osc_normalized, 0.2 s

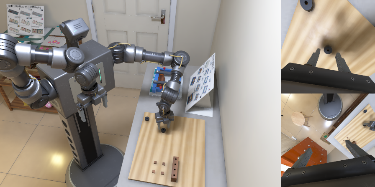R 365 -130 494, 0 0 -100, 0 100 0, 110. L 423 306 62, 0 0 -100, 58 82 0, 51. Base. Camera 1041 -512 1282, -52 52 -67, 71 70 -1

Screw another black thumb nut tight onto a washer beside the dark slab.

[0.000, 0.000, 0.000, 0.000, 0.000, 0.000, -1.00, 0.001, -0.003, -0.009, 0.007, 0.006, 0.005, 0.08, 0.000, 0.000, 0.000]
